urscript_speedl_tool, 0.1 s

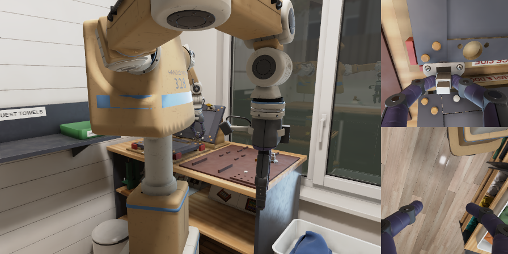R 140 218 454, 0 100 0, 35 0 94, 61, tips 0 -39 146, 0 38 147. L 46 350 1531, 4 98 21, -77 -10 63, 15, tips 0 15 145, 0 -16 146. Base. Camera 1310, 0 19 98, 100 0 0

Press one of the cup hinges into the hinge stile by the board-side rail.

speedl(in_tool([0.000, 0.000, 0.000, 0.00, 0.00, 0.00]), a=5) # right
rq_move(132) # right
set_thumb([0.000, 0.000, 0.000]) # right
set_index([0.000, 0.000, 0.000]) # right
speedl(in_tool([-0.048, 0.144, 0.034, 0.29, 0.41, 0.02]), a=5) # left
rq_move(255) # left
set_thumb([0.000, 0.000, 0.000]) # left
set_index([0.000, 0.000, 0.000]) # left
set_base([0.000, 0.000, 0.00])
